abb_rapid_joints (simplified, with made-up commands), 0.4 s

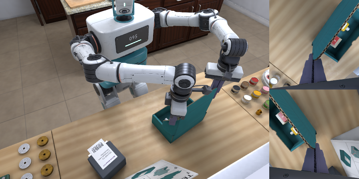R joints 109 13 -98 55 -73 97 -3, 574 -106 189, 0 0 -100, 71 -70 0, 2. L joints 108 17 -95 56 -76 99 -8, 579 135 192, 1 0 -100, -74 -67 0, 2. Torso joints 341. Base. Camera 802 -448 826, -54 37 -75, 58 82 -1
T_ROB_R: MoveAbsJ [109.1,12.9,-98.2,55.2,-72.7,97.4,-3.3], v10, fine, tool0;
T_ROB_R: g_MoveTo 1.9;
T_ROB_L: MoveAbsJ [107.8,16.5,-95.2,56.1,-75.8,99.0,-7.6], v10, fine, tool0;
T_ROB_L: g_MoveTo 1.9;
Set_torso [341.0];
Set_base [0.0,0.0,0.0];

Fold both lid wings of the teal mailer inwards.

T_ROB_R: MoveAbsJ [110.8,12.1,-101.4,56.6,-69.4,95.6,26.3], v40, fine, tool0;
T_ROB_R: g_MoveTo 0.5;
T_ROB_L: MoveAbsJ [109.4,16.0,-98.2,58.1,-72.9,97.2,22.8], v40, fine, tool0;
T_ROB_L: g_MoveTo 0.0;
Set_base [0.0,-0.1,0.0];
